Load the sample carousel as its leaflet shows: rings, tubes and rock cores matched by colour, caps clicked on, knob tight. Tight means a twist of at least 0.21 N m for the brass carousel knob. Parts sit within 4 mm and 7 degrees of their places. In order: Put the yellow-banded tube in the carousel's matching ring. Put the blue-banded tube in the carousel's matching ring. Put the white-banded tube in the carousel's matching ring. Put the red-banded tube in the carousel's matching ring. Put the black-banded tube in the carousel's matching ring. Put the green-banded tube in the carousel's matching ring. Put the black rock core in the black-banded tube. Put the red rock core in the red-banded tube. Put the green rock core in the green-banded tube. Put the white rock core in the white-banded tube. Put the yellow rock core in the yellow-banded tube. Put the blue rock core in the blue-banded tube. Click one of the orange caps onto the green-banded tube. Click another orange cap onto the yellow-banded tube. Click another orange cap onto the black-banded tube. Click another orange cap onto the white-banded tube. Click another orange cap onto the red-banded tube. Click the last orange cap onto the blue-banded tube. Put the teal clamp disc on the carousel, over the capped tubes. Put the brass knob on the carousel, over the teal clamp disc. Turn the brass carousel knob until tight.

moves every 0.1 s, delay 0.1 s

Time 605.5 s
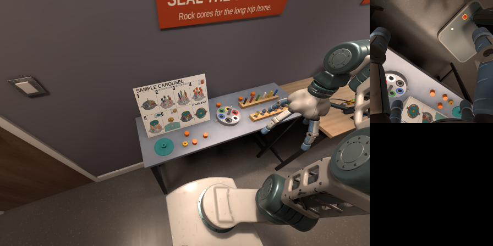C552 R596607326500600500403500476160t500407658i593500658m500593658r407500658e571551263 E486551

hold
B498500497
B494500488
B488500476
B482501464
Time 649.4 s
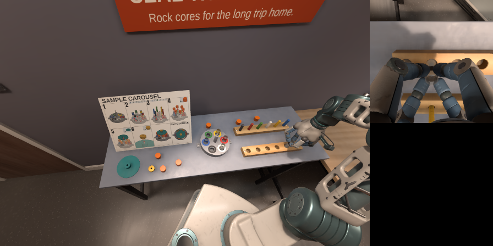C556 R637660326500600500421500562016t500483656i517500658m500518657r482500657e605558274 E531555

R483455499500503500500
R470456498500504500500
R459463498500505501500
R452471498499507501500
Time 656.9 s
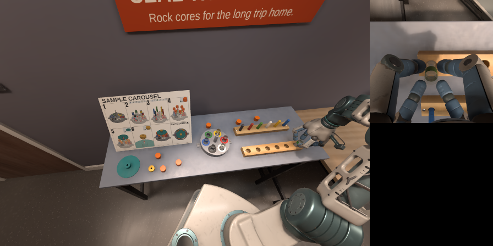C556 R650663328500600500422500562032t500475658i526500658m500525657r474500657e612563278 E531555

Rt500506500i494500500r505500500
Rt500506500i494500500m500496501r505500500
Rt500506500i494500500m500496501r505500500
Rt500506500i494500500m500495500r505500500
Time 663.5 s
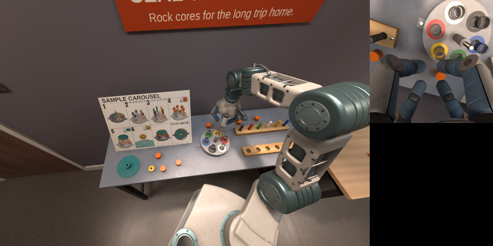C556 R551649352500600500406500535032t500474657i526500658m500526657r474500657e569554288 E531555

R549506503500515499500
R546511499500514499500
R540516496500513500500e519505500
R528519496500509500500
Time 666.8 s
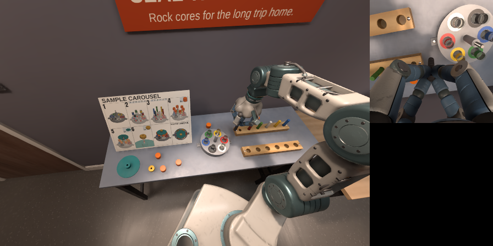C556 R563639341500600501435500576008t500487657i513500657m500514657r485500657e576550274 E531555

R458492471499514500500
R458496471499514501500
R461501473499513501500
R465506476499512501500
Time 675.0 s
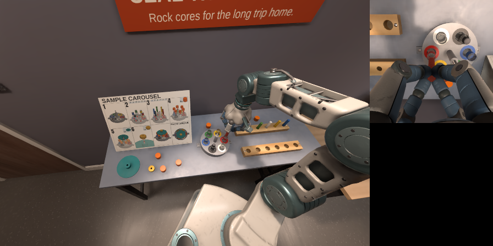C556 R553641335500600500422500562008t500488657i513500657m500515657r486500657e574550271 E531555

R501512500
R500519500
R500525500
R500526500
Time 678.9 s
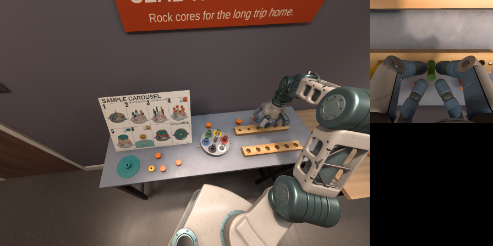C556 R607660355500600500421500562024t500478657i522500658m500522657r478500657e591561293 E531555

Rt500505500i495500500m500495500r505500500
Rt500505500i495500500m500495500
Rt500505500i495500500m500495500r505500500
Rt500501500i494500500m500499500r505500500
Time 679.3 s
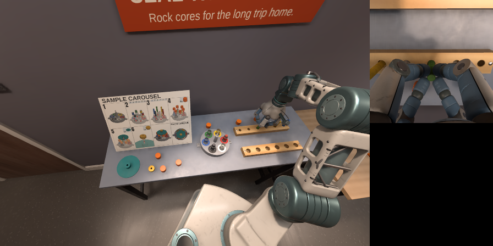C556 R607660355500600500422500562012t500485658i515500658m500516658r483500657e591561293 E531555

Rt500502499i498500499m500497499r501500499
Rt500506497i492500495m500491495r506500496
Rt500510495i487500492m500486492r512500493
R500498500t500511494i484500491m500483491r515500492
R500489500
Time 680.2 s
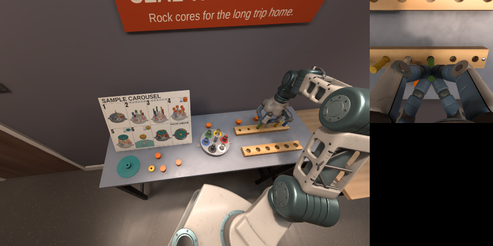C556 R605652355500600500421500561008t500487657i513500657m500514657r486500657e590559290 E531555

R457471493499491500500
R450479492499490500500
R447485492500490500500
R446491491500489501500
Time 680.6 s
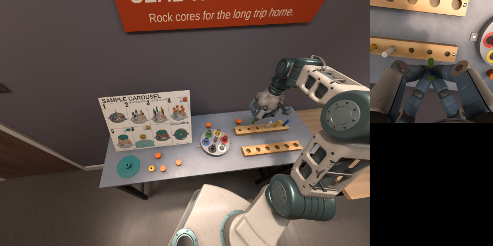C556 R589639353500600500414500551008t500487657i513500657m500514657r486500657e582554283 E531555

R445494492499489501500
R445497492499489500500
R445499492499489500500
R446501491500488501500
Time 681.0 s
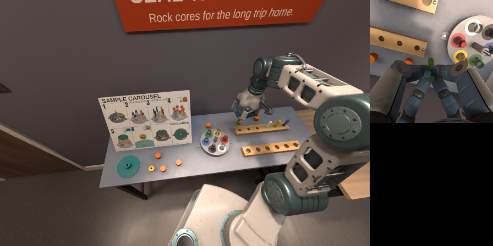C556 R565636349500600500407500537008t500487657i513500657m500514657r486500657e575552280 E531555

R447503491500489501500
R450506492500490500500
R455508493500491500500
R466510495500493501500
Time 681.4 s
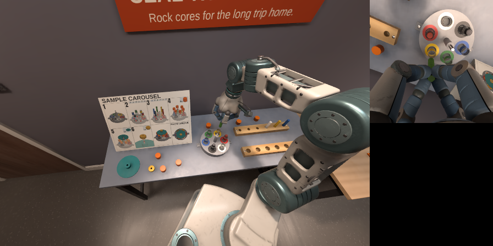C556 R543637346501600500402500522008t500487657i513500657m500514657r486500657e568551281 E531555

R479509497500495501500
R490506498
hold
hold
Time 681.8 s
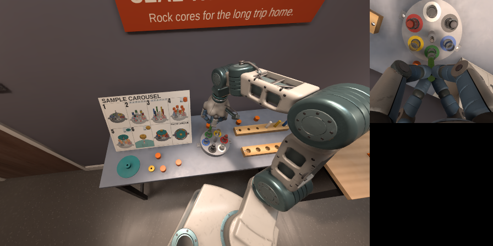C556 R533641344500600500401500514008t500487657i513500657m500514657r486500657e563552283 E531555

hold
R501501500
R501504499
R501512499
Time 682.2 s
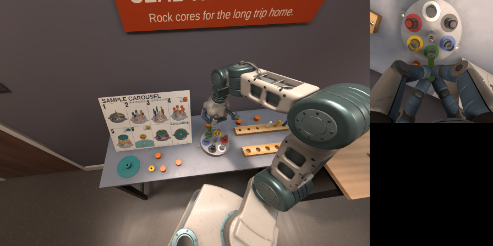C556 R533641344500600500401500514008t500487657i513500657m500514657r486500657e563552283 E531555

R500519499
R500525500e499506509
R501526500
R501524500
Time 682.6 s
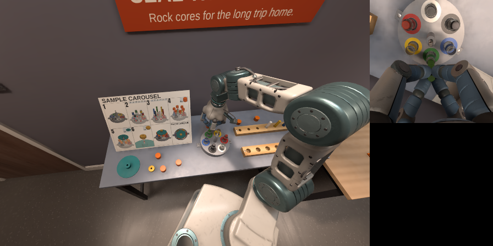C556 R533649344500600500401500514008t500487657i513500657m500514657r486500657e563553285 E531555

R500520500500500500500
R499515500
R500510500
hold
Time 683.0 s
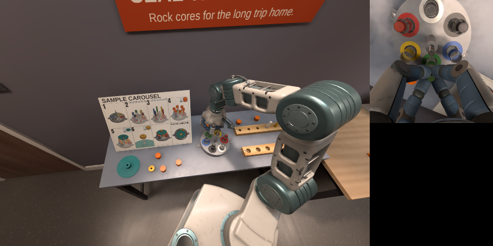C556 R533658344500600500401500514008t500487657i513500657m500514657r486500657e561555289 E531555

hold
hold
R500501500t500505498i492500496m500492496r507500497
Rt500501500i500500501m500501500r499500500
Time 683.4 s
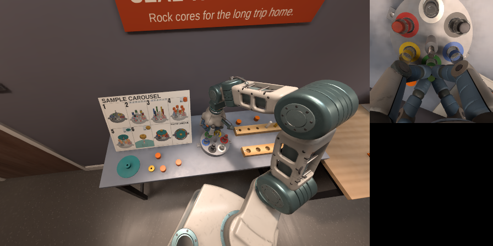C556 R533659344500600500401500514008t500487657i513500657m500514657r486500657e561555289 E531555

Rt500498500i502500500m500502500r498500500
R501499500t500496500i504500500m500504500r496500500
R502490500t500491500i509500499m500507500r492500500
R505481501500501500500
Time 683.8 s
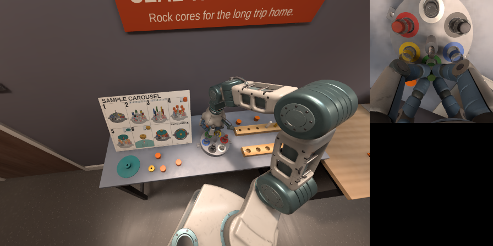C556 R533659344500600500401500514015t500484658i516500658m500517658r483500657e561555290 E531555

R516475506500503500500t500495500i505500500m500504500r496500500
R530475511500506500500
R542479515500507500500
R548485515500508500500
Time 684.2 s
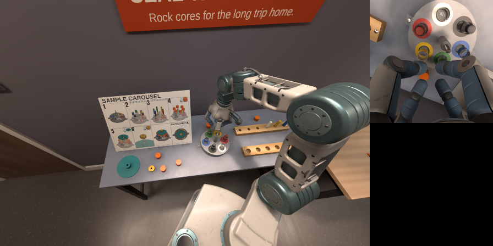C556 R542648347500600500402500520026t500477658i522500658m500522658r477500657e565553286 E531555

R550490515500509500500
R551493514500509500500
R552495512500509500500
R553497510500509499500
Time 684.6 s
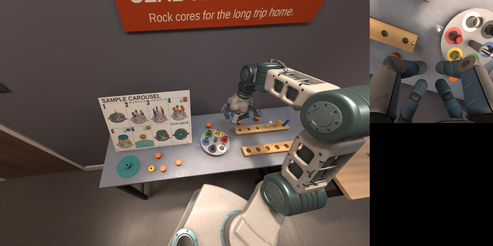C556 R563644353499600500405499532026t500477658i522500658m500522658r477500657e573554286 E531555

R553500509500509499500
R553502508500509500500
R553503506500510500500
R553505504500510499500
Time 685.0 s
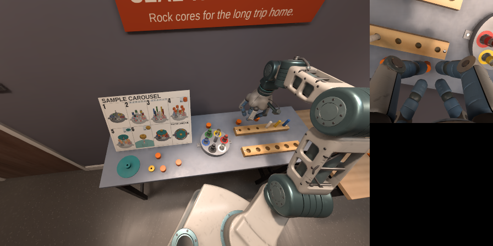C556 R586644356499600500411499545026t500477658i522500658m500522658r477500657e581555288 E531555

R552508502500509499500
R552511501500508500500
R550516500501508500500
R545520499501508499500
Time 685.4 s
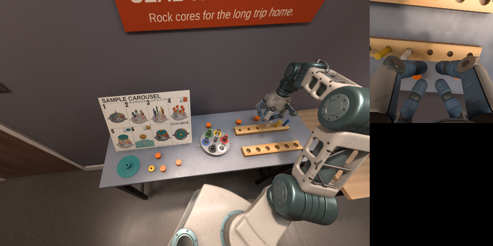C556 R608648357499600499417500556026t500477658i522500658m500522658r477500657e590559291 E531555

R531522499501506499500
R517523499
R507519500
R502514500
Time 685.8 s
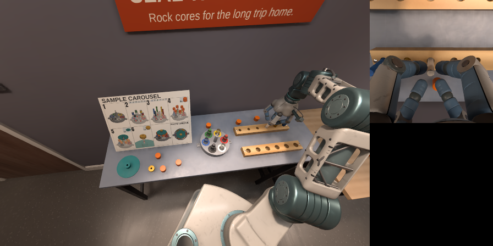C556 R620658357500600500421500561026t500477658i522500658m500522658r477500657e597563294 E531555

R500507500500501500500
R499502500
hold
hold
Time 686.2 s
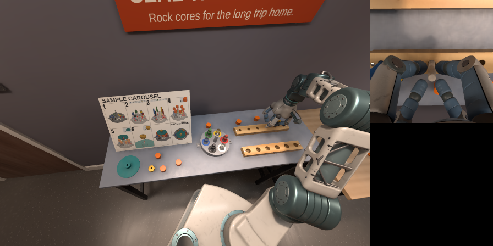C556 R620660357500600500422500562026t500477658i522500658m500522658r477500657e597564296 E531555

Rt500505500i495500500m500494500r504500500
hold
Rt500506500i494500500m500494500r504500501
Rt500506500i494500500m500494500r505500501
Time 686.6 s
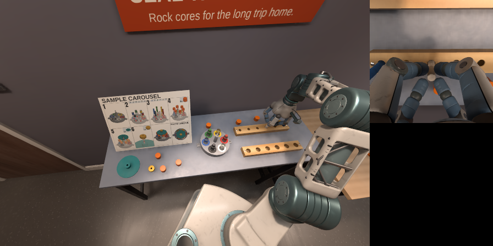C556 R620660357500600500422500562017t500482658i519500658m500518658r480500657e597564296 E531555

Rt500506500i494500500m500494500r505500500
Rt500506500i494500500m500494500r506500500
Rt500500499i499500499m500499499r506500499
Rt500504498i496500498m500494497r503500498
Rt500508496i490500495m500488494r509500495
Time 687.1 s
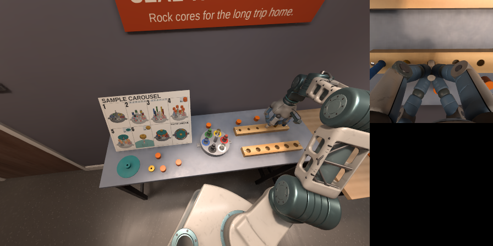C556 R620660357500600500422500562011t500485658i515500659m500515659r485500659e597564296 E531555

Rt500511495i484500492m500483492r513500493
R500498500t500509496i487500494m500486493r511500494
R500490500i488500494
R499480500
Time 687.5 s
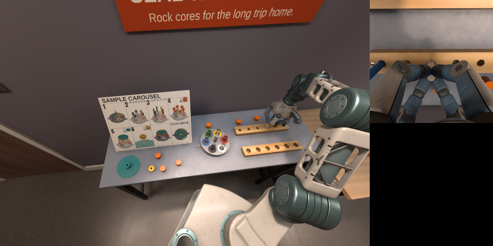C556 R620660357500600500422500562008t500487658i513500658m500514659r486500658e597564295 E531555

R494470497500498500500
R487463494500497500500
R475465488500495500500
R465471483500493500500t500510494i486500492m500484491r513500493
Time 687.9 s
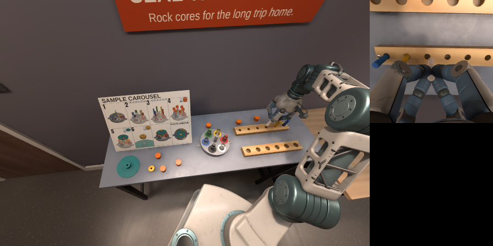C556 R616646355500600501420499560008t500487658i513500658m500514659r486500657e594560291 E531555

R459478480499491500500t500511494i484500491m500483490r514500492
R456484479499491500500m500482490r515500492
R454490478499490500500e487490474
R453492478499490500500
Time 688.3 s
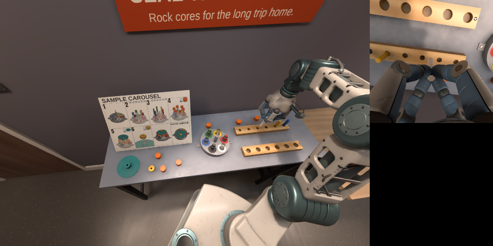C556 R598638347501600501413500549008t500487658i513500658m500514658r486500657e587553280 E531555

R454495477499490501500
R453497478499490501500
R453499478499490501500
R453501477500490501500
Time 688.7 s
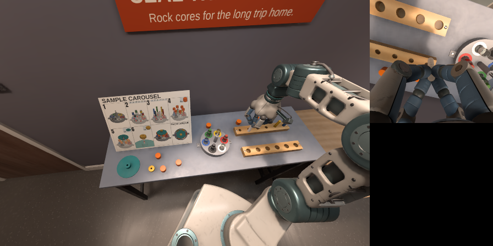C556 R579636337501600500407500536008t500487658i513500658m500514658r486500657e582550269 E531555

R452503478500490501500
R453504478499490500500
R457506480499491500500
R463508482499492501500
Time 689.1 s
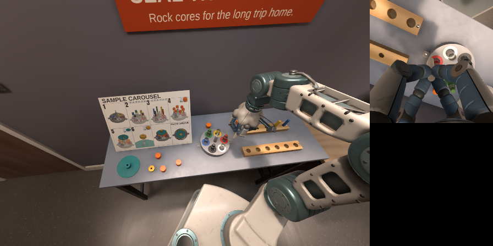C556 R559637328501600500402501522008t500487658i513500658m500514658r486500657e579549263 E531555

R473509487500495501500
R483509492500497501500
R492506496
R498502499499499500500
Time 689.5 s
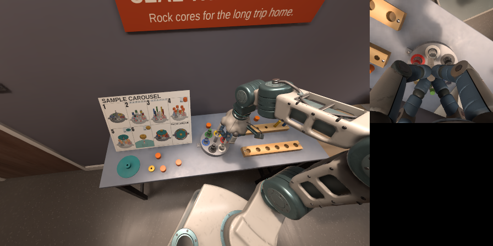C556 R548641323500600501401500515008t500487658i513500658m500514658r486500657e578549262 E531555

R500500500
hold
hold
R500501499
R499503499
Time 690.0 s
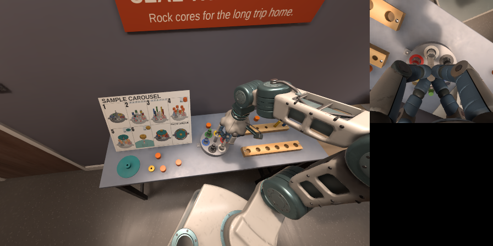C556 R548641323500600500401500514008t500487658i513500658m500514658r486500657e577549263 E531555

R499511500
R499520500
R500525500
R501526500
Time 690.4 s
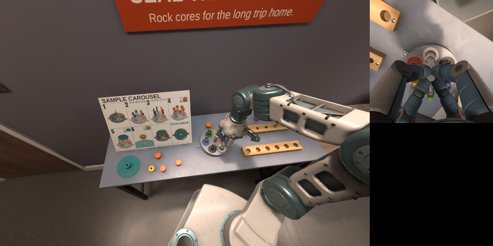C556 R548648323500600499401500514008t500487658i513500658m500514658r486500657e576549265 E531555

R501524500
R500520500
R500514500
R500510500
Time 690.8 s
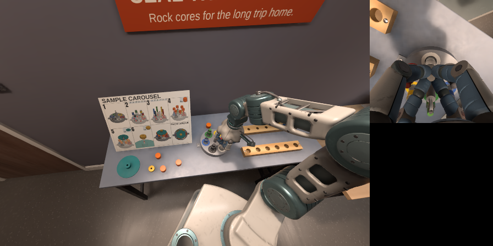C556 R548657323500600499401500514008t500487658i513500658m500514658r486500657e574550270 E531555

hold
hold
hold
hold
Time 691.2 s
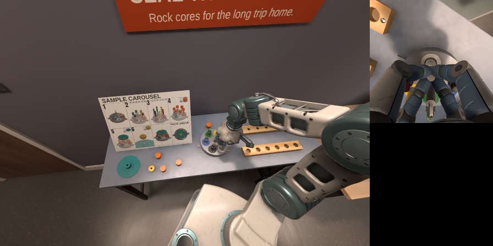C556 R548659323500600500401500514008t500487658i513500658m500514658r486500657e573550272 E531555

R500501500t500508496i487500493m501486493r511500494
Rt500503499i496500498m500495498r504500498
R500501500t500499500i501500500m500501500r499500500
R501499500t500497500i503500500m500503500r497500500
R502492501t500495500i505500500m500505500r495500500
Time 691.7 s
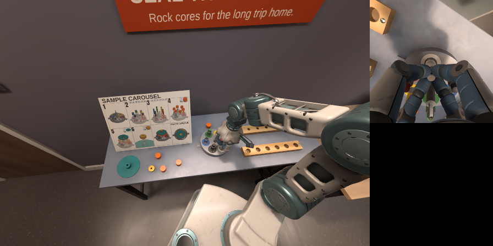C556 R548659323500600500401500514010t500486658i514500658m500515659r485500658e573550272 E531555

R506484503500501500500t500491499i509500499m500509498r491500499
R518480507500503500500t500493500i507500500m500507499r494500500
R532481513500506500500t500496500m500504499r497500500
R543485518500508500500i501500500
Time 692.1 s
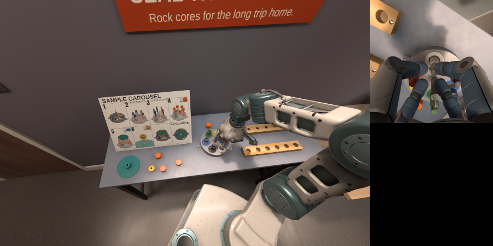C556 R551654325500600500401500516025t500478657i522500658m500522658r478500657e575550269 E531555

R548488520500508500500
R549491520500508500500
R550493521500509500500
R550495521500509500500
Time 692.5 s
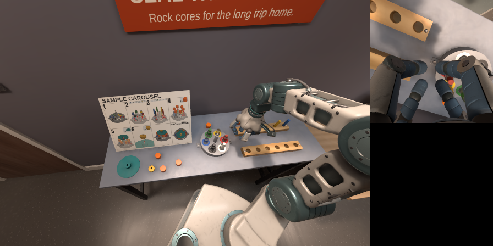C556 R571648332500600500404500528027t500477658i522500658m500523657r477500657e580550269 E531555

R550496521500509499500
R550498521501509499500
R550499521501509499500
R550501521500509499500
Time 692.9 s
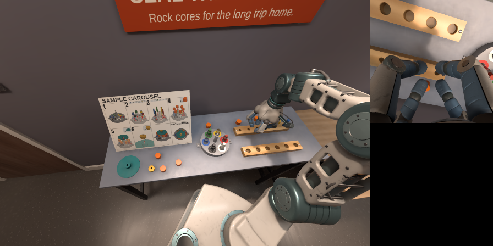C556 R592646341499600500408500540027t500477658i522500658m500523657r477500657e585552276 E531555

R550503522500509499500
R550505521501509500500
R550508521501509500500
R548512520501509499500
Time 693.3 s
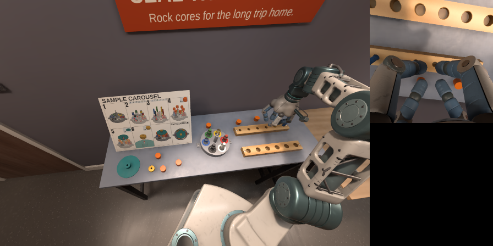C556 R614647350499600499414500552027t500477658i522500658m500523657r477500657e593557286 E531555

R542517519501508499500
R530521514501505499500
R518523508501503499500
R506519504
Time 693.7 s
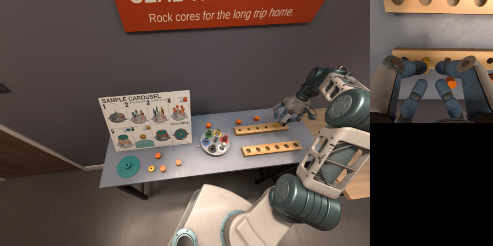C556 R631654357499600499421500561027t500477658i522500658m500523657r477500657e602566296 E531555

R501513502
R499507500
hold
hold
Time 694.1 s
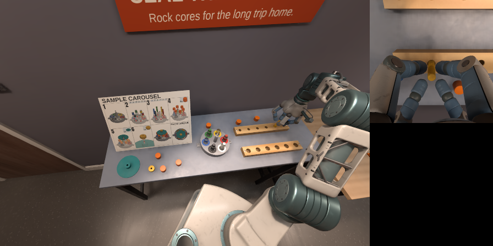C556 R633660358500600500421500562027t500477658i522500658m500523657r477500657e603569298 E531555

R500500500
Rt500505500i495500500m500495500r505500500
hold
Rt500506500i495500500m500495500r505500500
